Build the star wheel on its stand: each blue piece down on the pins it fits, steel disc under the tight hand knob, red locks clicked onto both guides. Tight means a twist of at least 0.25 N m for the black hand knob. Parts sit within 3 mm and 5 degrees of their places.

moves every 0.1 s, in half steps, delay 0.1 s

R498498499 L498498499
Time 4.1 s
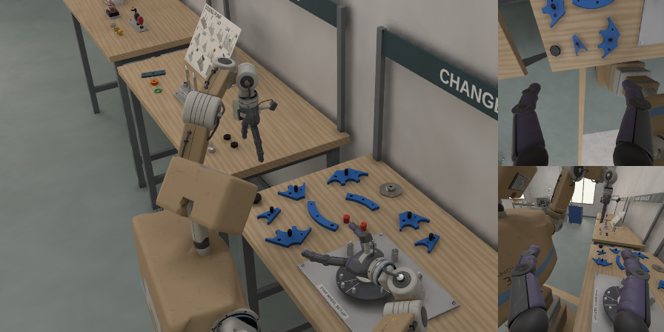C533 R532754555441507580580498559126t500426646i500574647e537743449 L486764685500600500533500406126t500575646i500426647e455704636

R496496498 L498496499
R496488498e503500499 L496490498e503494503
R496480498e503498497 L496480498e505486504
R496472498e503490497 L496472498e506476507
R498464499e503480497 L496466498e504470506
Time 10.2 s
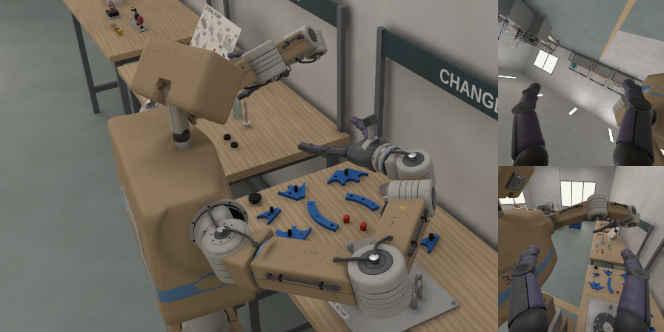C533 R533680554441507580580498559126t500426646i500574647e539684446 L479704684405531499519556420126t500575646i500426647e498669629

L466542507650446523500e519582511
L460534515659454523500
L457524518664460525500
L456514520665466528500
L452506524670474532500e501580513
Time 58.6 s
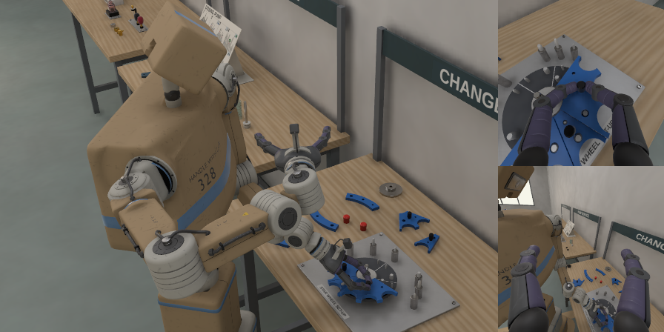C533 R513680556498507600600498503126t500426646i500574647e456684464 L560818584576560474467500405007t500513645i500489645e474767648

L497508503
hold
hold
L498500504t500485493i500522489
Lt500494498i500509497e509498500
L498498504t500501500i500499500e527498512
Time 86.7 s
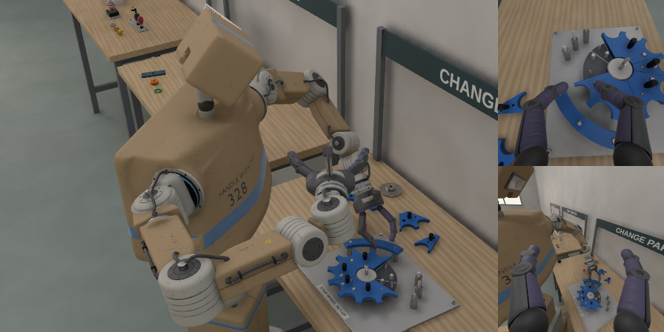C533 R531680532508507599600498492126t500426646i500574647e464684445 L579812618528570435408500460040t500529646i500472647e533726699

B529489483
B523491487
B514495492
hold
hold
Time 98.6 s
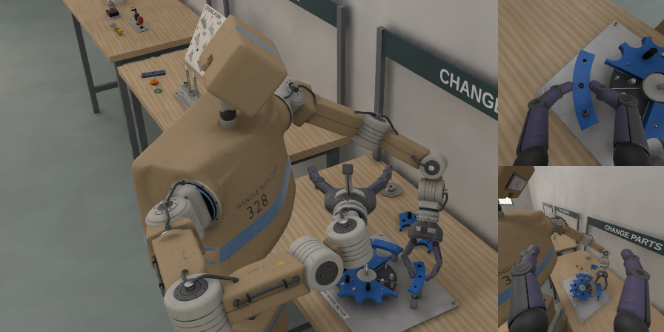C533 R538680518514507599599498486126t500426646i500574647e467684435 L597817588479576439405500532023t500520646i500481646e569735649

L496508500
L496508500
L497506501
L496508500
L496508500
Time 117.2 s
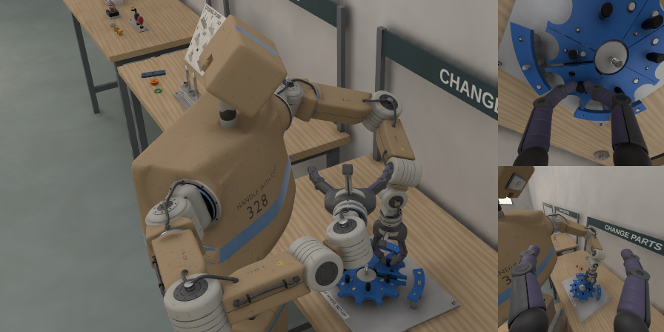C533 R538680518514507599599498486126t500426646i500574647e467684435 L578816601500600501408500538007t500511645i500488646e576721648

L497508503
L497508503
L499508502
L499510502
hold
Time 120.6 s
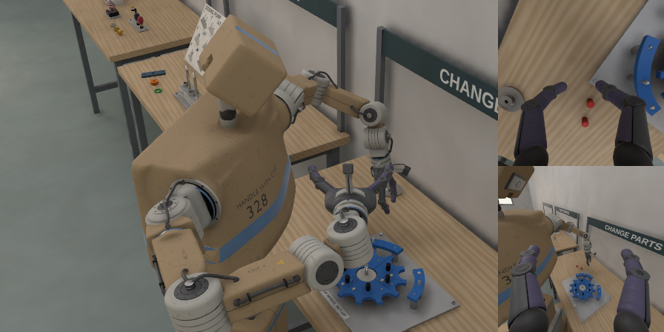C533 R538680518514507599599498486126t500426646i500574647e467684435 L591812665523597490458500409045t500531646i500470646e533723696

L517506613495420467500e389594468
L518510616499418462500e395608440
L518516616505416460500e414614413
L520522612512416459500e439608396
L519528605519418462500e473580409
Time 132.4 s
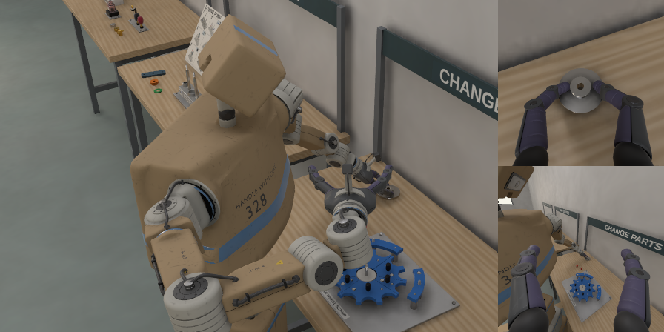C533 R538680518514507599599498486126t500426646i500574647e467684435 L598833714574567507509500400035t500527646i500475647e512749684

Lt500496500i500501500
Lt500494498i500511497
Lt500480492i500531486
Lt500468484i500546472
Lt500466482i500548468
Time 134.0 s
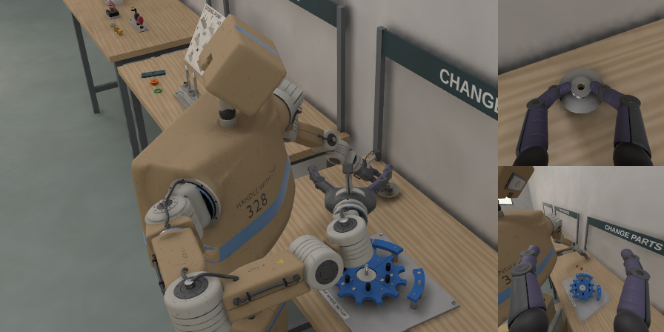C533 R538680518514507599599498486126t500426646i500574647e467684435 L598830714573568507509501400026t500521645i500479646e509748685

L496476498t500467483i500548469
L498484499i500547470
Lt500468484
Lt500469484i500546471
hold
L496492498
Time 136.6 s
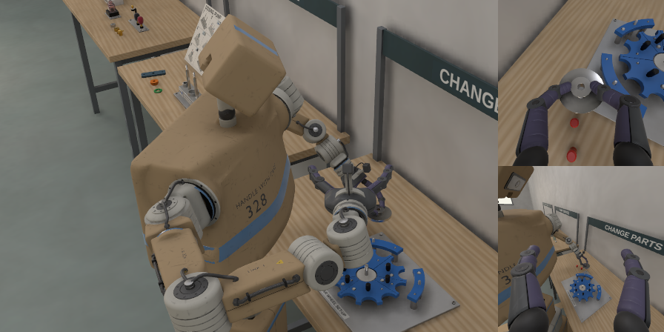C533 R538680518514507599599498486126t500426646i500574647e467684435 L578808652558568455438501422026t500521645i500479646e490733693

L477490424500528500500
L476492426500526500500
L474494425500528500500
L474492425498528499500
L476492426497528501500
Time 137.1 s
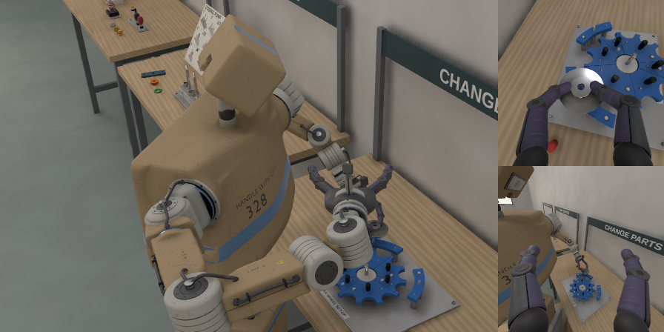C533 R538680518514507599599498486126t500426646i500574647e467684435 L572807632545568443421501439026t500521645i500479646e495734694

L476494426499526502500
L476494426500526500500
L475494423500528500500
L477494424500528500500
L478496427500526500500
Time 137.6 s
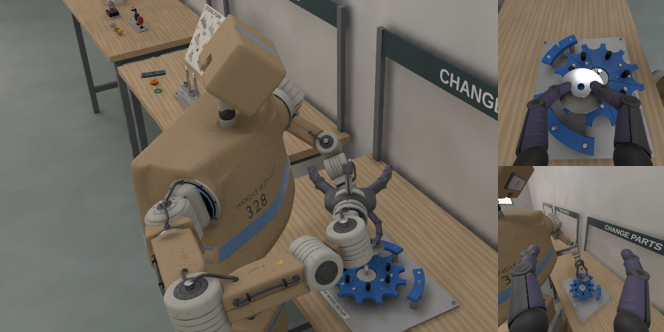C533 R538680518514507599599498486126t500426646i500574647e467684435 L566807612530568433408501460026t500521645i500479646e503739692

L481498439500522500500
L484500458500516500500
L490504478500510500500
L494506493
L497504501
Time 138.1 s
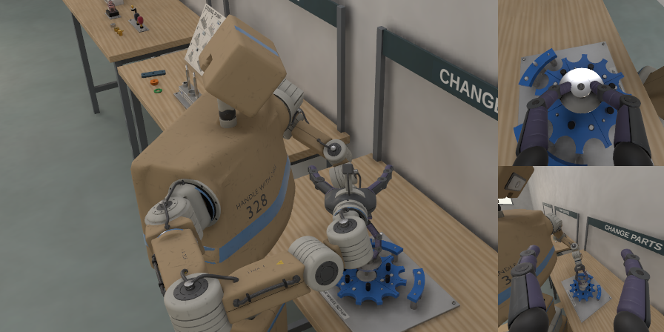C533 R538680518514507599599498486126t500426646i500574647e467684435 L562808600519569430403501474026t500521645i500479646e511745688

hold
hold
hold
L497496501498500499500
L497498501497498501500
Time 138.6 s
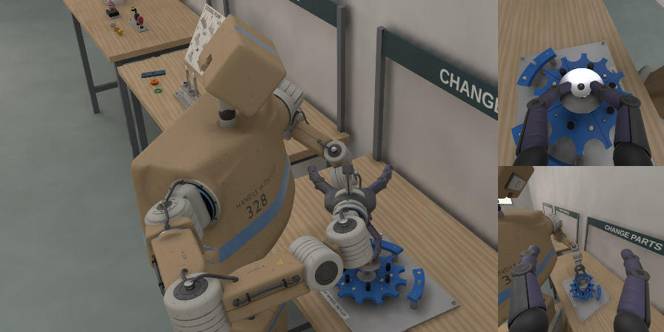C533 R538680518514507599599498486126t500426646i500574647e467684435 L562809600519568430403501474026t500521645i500479646e511745687

L497502501497498501500
L497504501
L497506501
L498506499
L498508499
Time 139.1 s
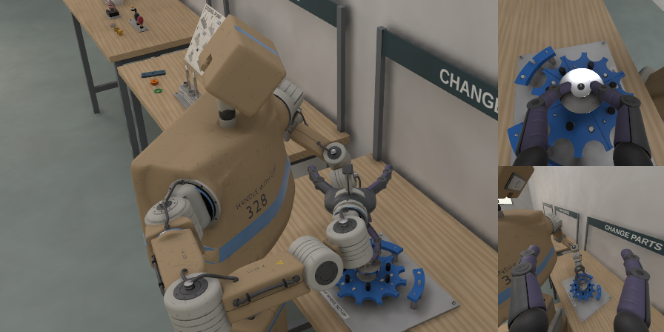C533 R538680518514507599599498486126t500426646i500574647e467684435 L562811600520568429404500473026t500521645i500479646e510746687

L497508501
L497506501
L497506501
L497506501
L497506501
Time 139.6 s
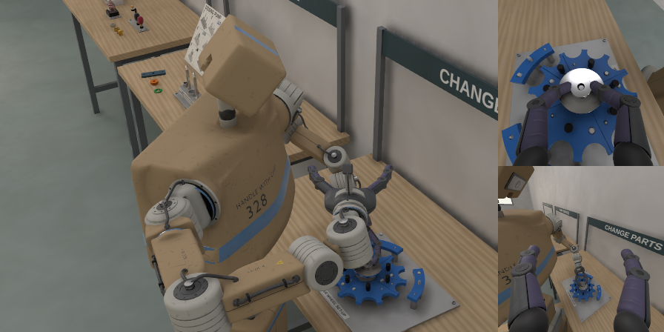C533 R538680518514507599599498486126t500426646i500574647e467684435 L562814600520567429404500473026t500521645i500479646e510747685

L497506501
L497506501
L498506499
L498508499
L497508501
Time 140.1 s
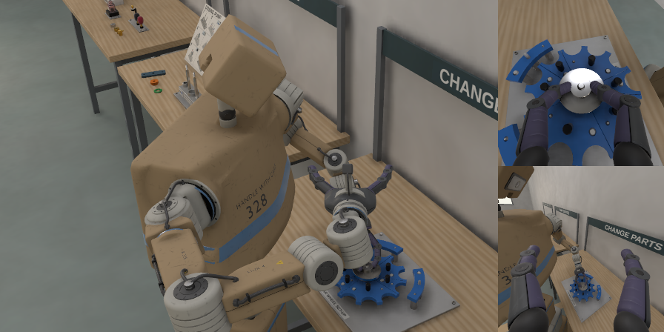C533 R538680518514507599599498486126t500426646i500574647e467684435 L562816600520567429404500473026t500521645i500479646e510749684

L497508501
L497506501
L497506501
L497504501
hold
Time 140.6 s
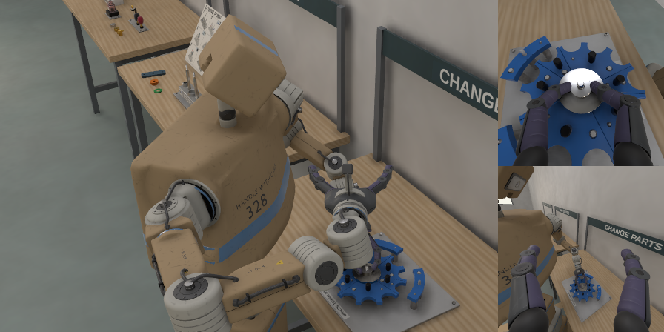C533 R538680518514507599599498486126t500426646i500574647e467684435 L562819599520567429404500473026t500521645i500479646e510750683

hold
L497496501
hold
hold
hold
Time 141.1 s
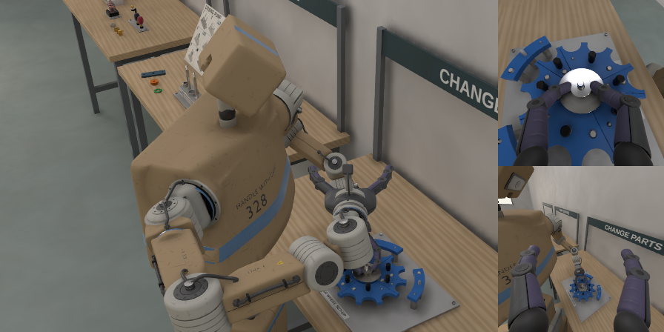C533 R538680518514507599599498486126t500426646i500574647e467684435 L562819599520568429404500473026t500521645i500479646e510750683

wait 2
Lt500480492i500531485
Lt500497499i500506499
L497494501t500502500i500499500
L499488502t500503500i500497500
L498472510502502501500t500506500i500493500
L497458525504502500500t500508501i500492500
L499450556510506502500t500505501i500494500
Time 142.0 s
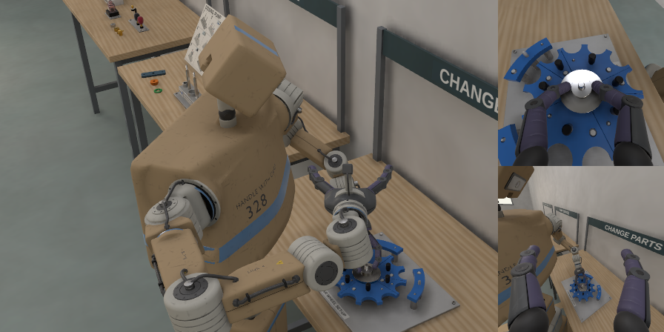C533 R538680518514507599599498486126t500426646i500574647e467684435 L562816600520568429404500473034t500526645i500475646e510748684

L502450584515508505500t500505501i500494500
L502460604517510506500
L500478607520510505500t500503500
L499498590516510503500
L499510570512508503500
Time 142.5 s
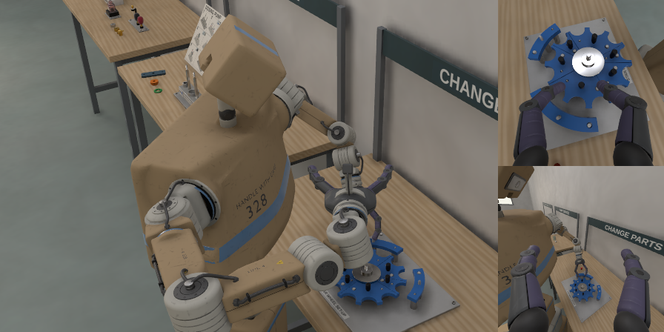C533 R538680518514507599599498486126t500426646i500574647e467684435 L563807621513577438402500480050t500534646i500467646e515730697

L499514541508504501500
L498514519
L498508505
hold
hold
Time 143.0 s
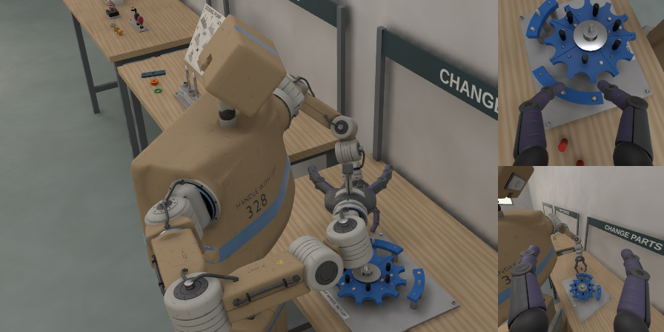C533 R538680518514507599599498486126t500426646i500574647e467684435 L563810632510581442401500484051t500534646i500467646e516726699

B500499501
B500495508
B500486523
B501475539
B502465554
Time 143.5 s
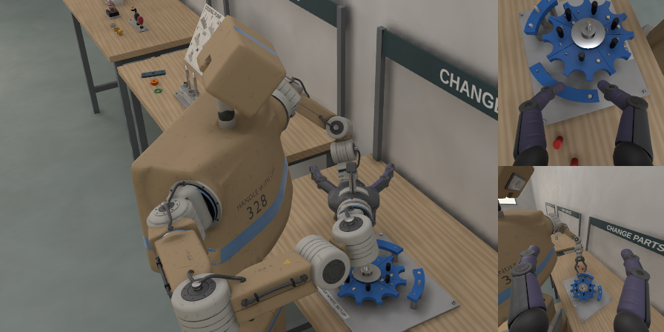C533 R539680519509508599600498491126t500426646i500574647e470684433 L559811633512581442402500479051t500534646i500467646e512726698

B503459563
B503455570
B503454573
B503454572
B503460562
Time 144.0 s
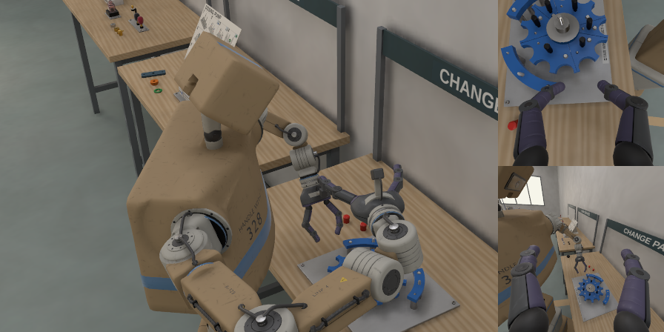C533 R543680513486507599599498515126t500426646i500574647e495684415 L535810629526581447410500457051t500535646i500467646e475726683

B502466552
B501476539
B501485523
hold
hold
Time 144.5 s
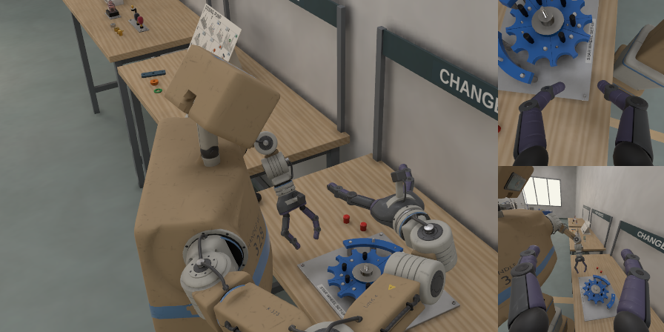C533 R546680510471507596596498529126t500426646i500574647e516684407 L522810624533581452417501444051t500535646i500467646e451726667

hold
hold
hold
hold
hold
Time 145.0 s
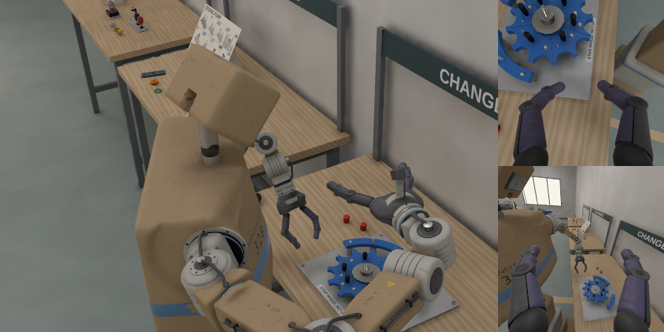C533 R546680511472507596596498529126t500426646i500574647e516684406 L522810625533581452417500444051t500535646i500467646e451726667

hold
hold
L492482514502502501500
L484470530505504502500
L473468556510506507500e487476505
L462474580514508508500e482494496
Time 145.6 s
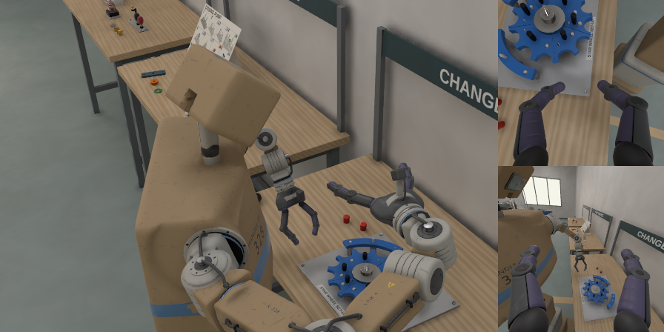C533 R546680511472507596596498529126t500426646i500574647e516684406 L521808628532582453416501445051t500535646i500467646e451723668

L456482594517510510500e485502493
L452490597517510512500e497490503
L454496598518510513500
L454500598519510511500
L456502599519512511500e511482509
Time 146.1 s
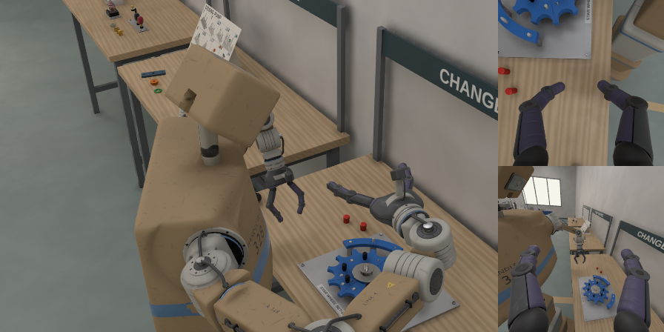C533 R546680511472507596596498529126t500426646i500574647e516684406 L510804651521590462412501452051t500535646i500467646e447720668

L454506598519512511500e516488509
L455510596520510509500
L455512596520510509500
L455516596520510509500
L456520594520510509500e525500507
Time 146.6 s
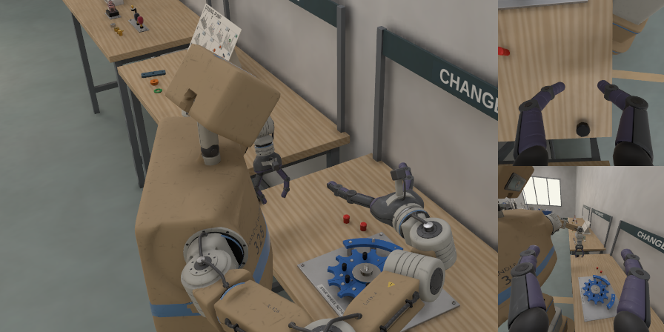C533 R546680511472507596596498529126t500426646i500574647e516684406 L499807678511596476408501461051t500535646i500467646e451715670

L455524591521510507500
L457528590519510506500e532508506
L457536590519510506500e543512506
L461544583519510506500e553518504
L468546567517508506500e554522502
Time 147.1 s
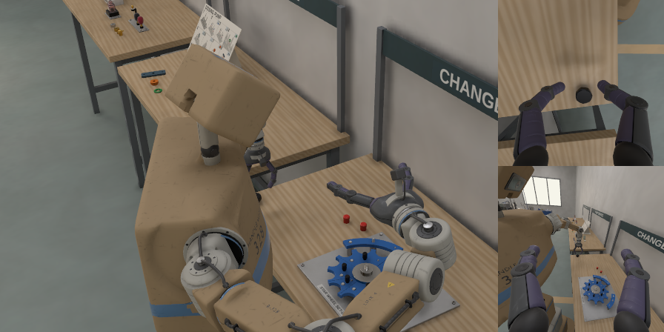C533 R546680511472507596596498528126t500426646i500574647e516685406 L489815702504599490405501469051t500535646i500467646e459716672

L476542548514506504500
L486530527
L493520510
hold
L498500499
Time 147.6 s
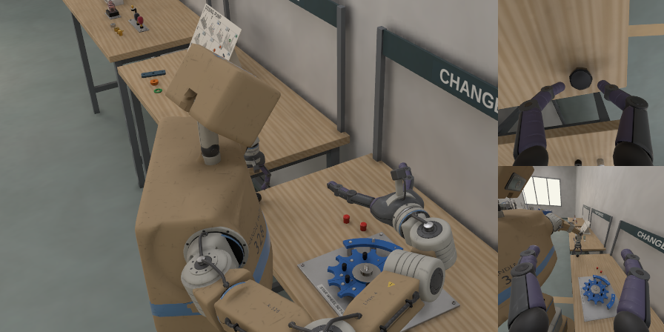C533 R546680511472507596596498529126t500426646i500574647e516684406 L484825713501600498404501473051t500535646i500467646e470723671

L496498498502500501500
hold
hold
hold
hold
L497494497
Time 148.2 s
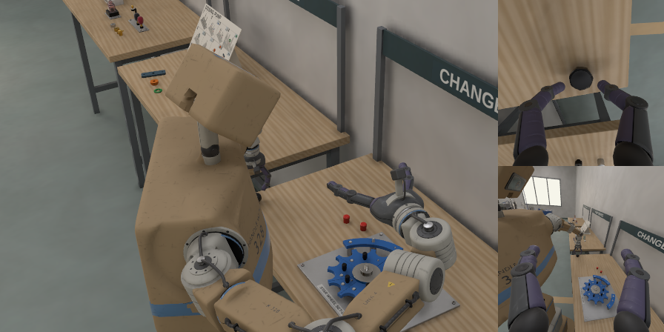C533 R546680511472507596596498529126t500426646i500574647e516684406 L484825714501600499404500473051t500535646i500467646e470723671

hold
hold
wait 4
L497508497
L497520497t500495500i500504500
L497530497502500501500
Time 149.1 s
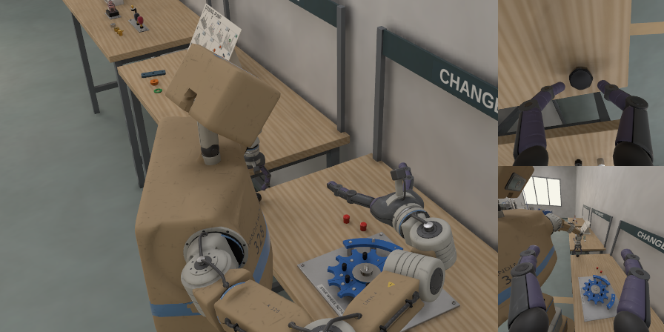C533 R546680511472507596596498529126t500426646i500574647e516684406 L484826714501600499404500473051t500535646i500467646e471724671

L499530497t500495500i500505500
L499520497t500495500i500504500
L498510499t500496500i500505500
Lt500497499i500504499
L497498497t500492498i500513497
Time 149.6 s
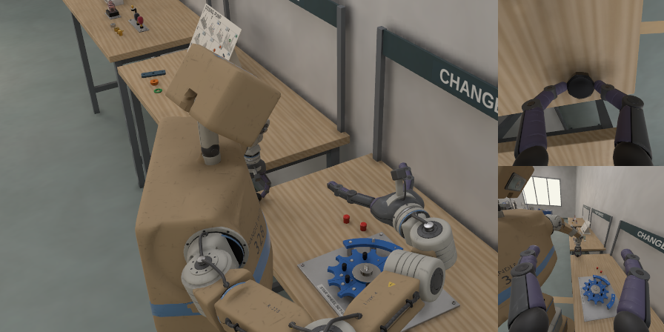C533 R546680511472507596596498529126t500426646i500574647e516684406 L484833713500600500404500474040t500528646i500471646e478730668

Lt500486495i500522493
Lt500484495i500524492
Lt500483495i500524492
hold
hold
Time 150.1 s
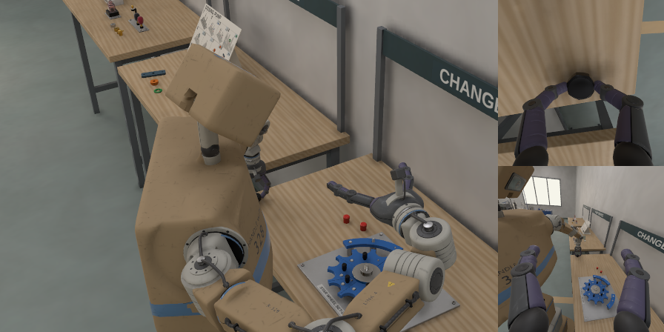C533 R546680511472507596596498529126t500426646i500574647e516684406 L484833713500600500404500474037t500526645i500473646e478730668

L498488490
L501474487
L505464489
L513460482501502498500
L525458463
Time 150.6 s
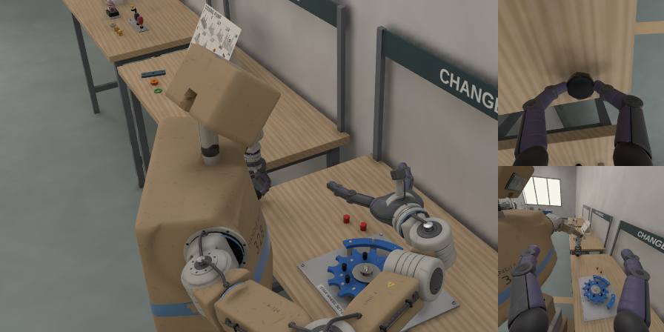C533 R546680511472507596596498529126t500426646i500574647e516684406 L485828712500600500404500474037t500526646i500473646e471726670

L534454449498502499500e449464506
L542454436498504499500e458478501
L551456424
L561458413501504498500
L563466408500504500500
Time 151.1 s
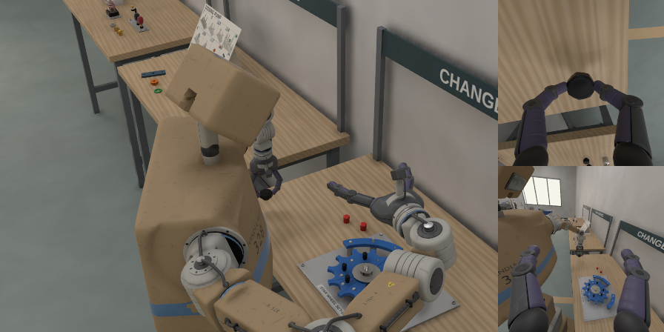C533 R546680511472507596596498529126t500426646i500574647e516684406 L495818697500600500403500476037t500526646i500473646e458718671

L566470402498506499500
L566474402e533494508
L566478402498504499500e552488512
L566480400498504499500e563490511
L564480406498504499500e569496507
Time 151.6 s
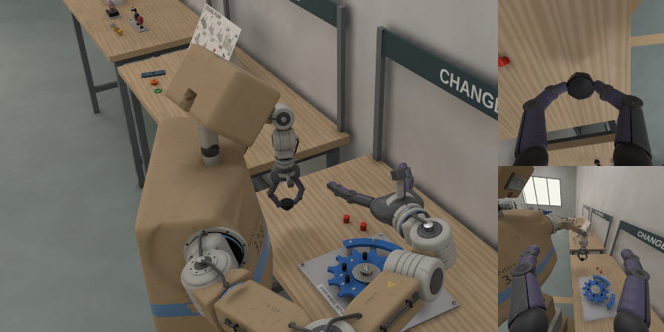C533 R546680511472507596596498529126t500426646i500574647e516684406 L512812672500600501402500480037t500526646i500473646e463717672

L560482411498504499500e565520496
L557484412498504499500e566542486
L560486411498504499500e574550476
L563486408498504499500e590532475
L567488405498504499500e604508474
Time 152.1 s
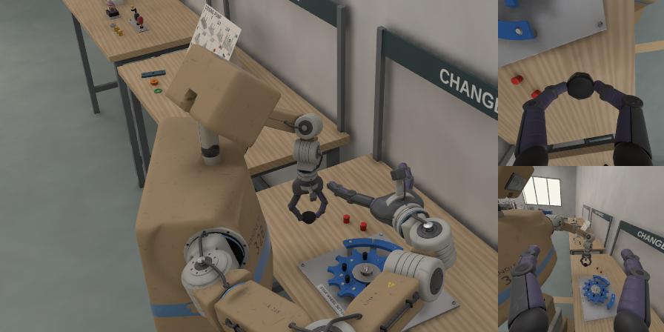C533 R546680511472507596596498529126t500426646i500574647e516684406 L528809648501600501401501483037t500526646i500473646e480724670

L567488403498504499500e612494469
L567488405500506500500e612492460
L564488406e608492450
L567488405500504500500e607492438
L565490404500504500500e596492431
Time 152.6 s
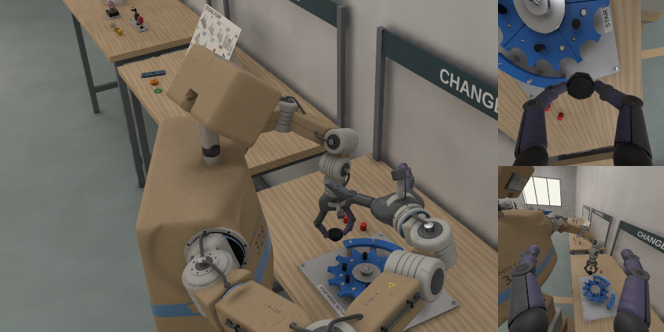C533 R547680511472507596596498529126t500426646i500574647e516684406 L545807623500600500401501487037t500526646i500473646e507724661

L564492406498506499500e591486424
L561492407e586476420
L551494424500504500500e569472428
L536496444e550476441
L520504470e527488464
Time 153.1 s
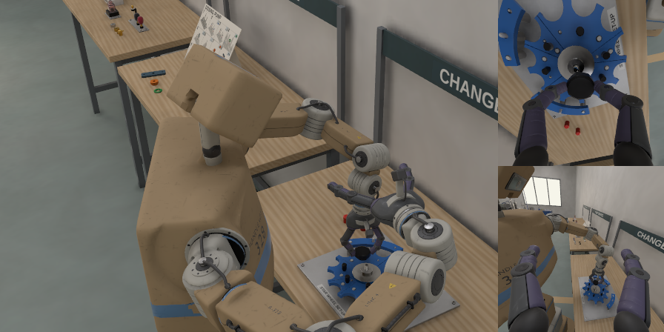C533 R547680511472507596596498529126t500426646i500574647e516684406 L561806601500600500400500491037t500526646i500473646e530719642

L505510489e511494485
hold
hold
hold
hold
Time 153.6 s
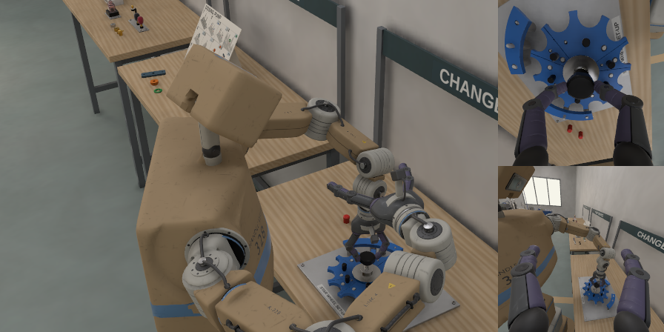C533 R546680511472507596596498529126t500426646i500574647e515684406 L562807598500600500400500491037t500526646i500473646e533717637

hold
L497498501
L497500503
hold
L497498503
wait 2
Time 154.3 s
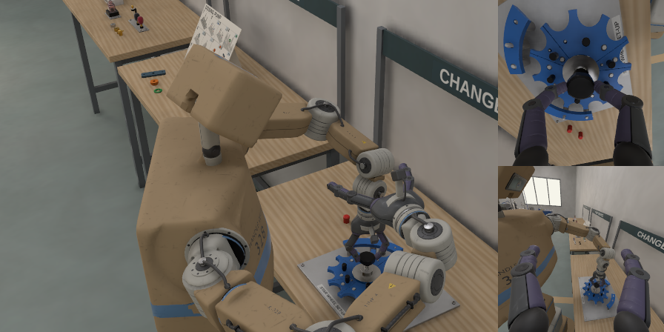C533 R546680511472507596596498529126t500426646i500574647e515684406 L562808599500600500400500491037t500526646i500473646e533717638

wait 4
L497498501
L498502499
L496506498
L496508498
L497506501
L497508501
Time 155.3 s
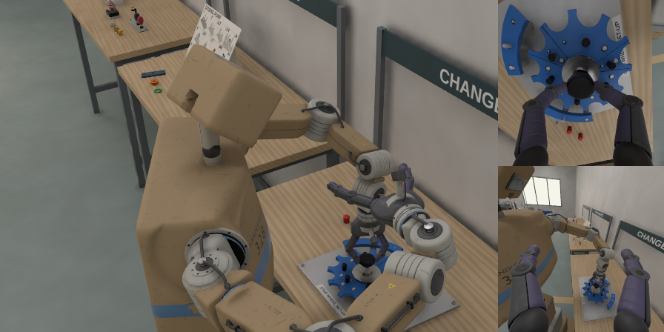C533 R546680511472507596596498529126t500426646i500574647e515684406 L562809598500600500400500491037t500526646i500473646e533718637

L497508501
L497508501
L497506501
hold
hold
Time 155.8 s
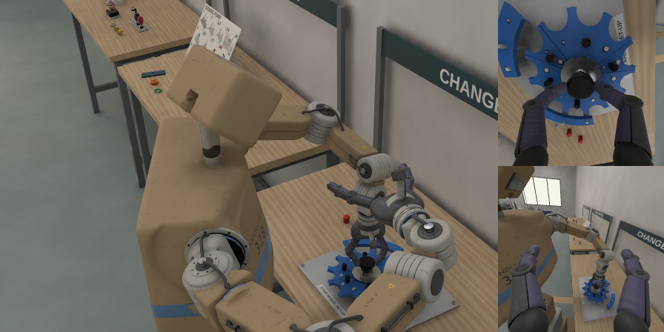C533 R546680511472507596596498529126t500426646i500574647e515684406 L562812598500600500400500491037t500526646i500473646e533720637

L497498501498504499500
L497500501498524499500
L497500501500550500500
L497498501501580498500
L497498501500602500500
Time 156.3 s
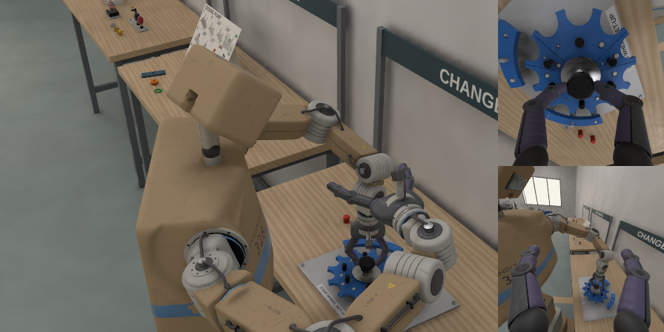C533 R546680511472507596596498529126t500426646i500574647e516684406 L562812598500600500401500514037t500526646i500473646e533719637

L499500502500614500500
L499500502500614500500
L500498500500614500500
L500498500500614500500
L500498500501616498500
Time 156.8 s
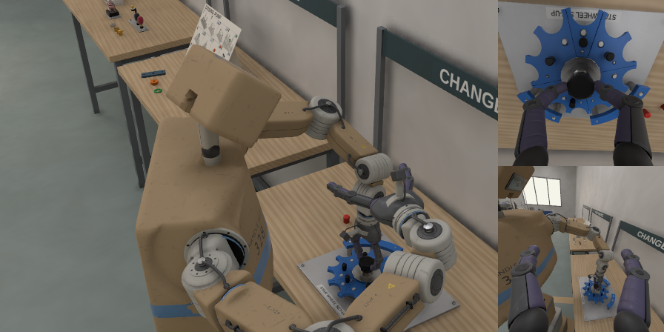C533 R546680511472507596596498529126t500426646i500574647e516684406 L562812599500600500459500591037t500527646i500473646e534716636

L498500499501614498500
L498498499500614500500
L498498499500618500500
L499498497500618500500
L499498497500616500500
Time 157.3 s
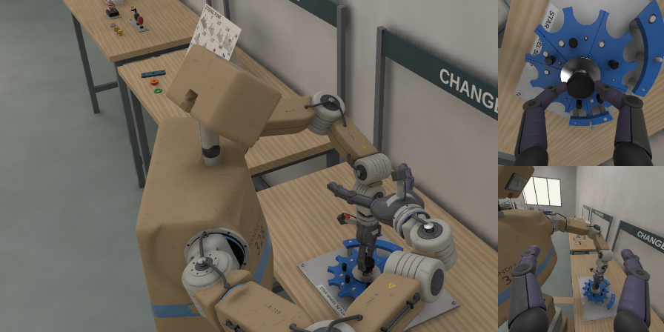C533 R546680511472507596596498529126t500426646i500574647e516684406 L562812599501600500557500582037t500527646i500473646e536712635

L499498497500614500500
L499500497500616500500
L499498497500618500500
L497498497500618500500
L497498497498616499500
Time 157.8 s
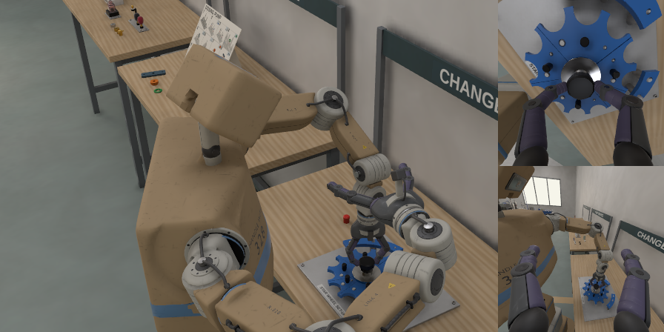C533 R546680511472507596596498529126t500426646i500574647e516684406 L562812599500600500600500494037t500527646i500473646e538707633

L496500498498614499500
L496500498500614500500
L496498498500618500500
L496498498500618500500
L496498498500614500500
